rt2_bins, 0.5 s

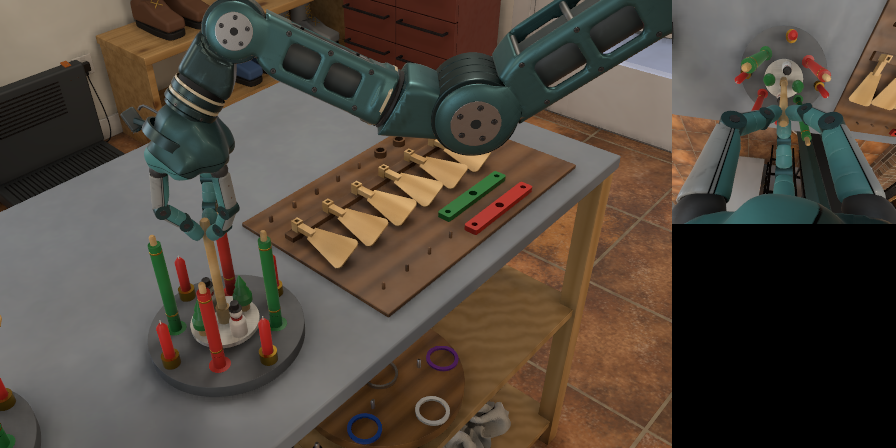R 374 500 189, 0 0 -100, -9 -100 0, 5, tips 0 -12 152, 9 5 152, -9 5 152. Base. Camera -298 685 690, 70 -38 -60, -51 -86 -5

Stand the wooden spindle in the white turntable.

0 128 128 127 128 128 128 219 128 103 138 153 142 143 103 142 143 128 128 128
